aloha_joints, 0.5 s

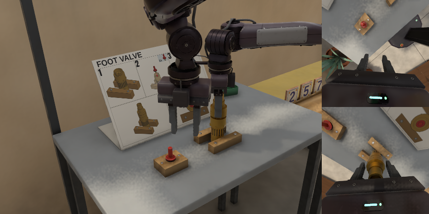R joints 5 -1 -14 85 -70 -90 -115, 401 -70 122, 0 0 -100, 33 -94 0, 62. L joints 62 49 -91 107 -73 -24 70, 382 191 189, 0 0 -100, -96 -27 0, 40. Torso joints 945. Base. Camera 92 746 552, 48 -76 -44, -86 -52 -5
[1.090, 0.855, -1.590, 1.867, -1.282, -0.411, 1.226, 0.37, 0.087, -0.025, -0.239, 1.479, -1.227, -1.577, -2.016, 0.56, 0.945, 0.000, 0.000, 0.000]

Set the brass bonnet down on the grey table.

[1.091, 0.855, -1.590, 1.867, -1.282, -0.411, 1.226, 0.37, 0.044, -0.024, -0.249, 1.524, -1.030, -1.584, -1.768, 0.56, 0.945, 0.000, 0.000, 0.000]
